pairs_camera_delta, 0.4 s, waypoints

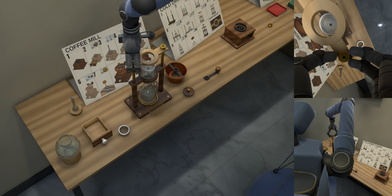R -55 -140 1297, 1 60 80, 6 80 -60, 25, tips 0 -25 159, 15 22 160, -15 23 160. Base. Camera 2059, 0 -59 -81

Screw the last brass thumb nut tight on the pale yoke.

position x=-1 y=+1 z=-1 rotation rx=-0.2 ry=-28.5 rz=-37.5 grip=+1 thumb thumb_x=+0 thumb_y=+0 thumb_z=+0 index index_x=+0 index_y=-1 index_z=+0 middle middle_x=+0 middle_y=+1 middle_z=+0 | base forward=+0 left=+0 turn_left=+0.1
